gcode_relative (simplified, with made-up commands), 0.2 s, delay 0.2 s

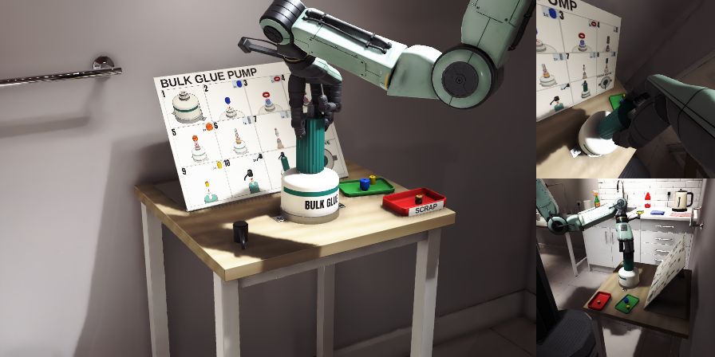R 550 111 192, 1 0 -100, 38 -92 1, 52, tips 19 18 149, 31 90 150, 8 90 150, -13 49 79. Camera -647 963 607, 80 -50 -34, -53 -85 -1

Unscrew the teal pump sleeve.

G91 G1 X-0.3 Y-0.5 Z-0.2 A-0.1 B0.1 C17.6 S35.2
M100 (thumb) 0.4 4.5 -0.5
M100 (index) -0.5 -3.7 -0.3
M100 (middle) -0.2 -2.6 -0.6
M100 (ring) 0.0 0.0 -2.1
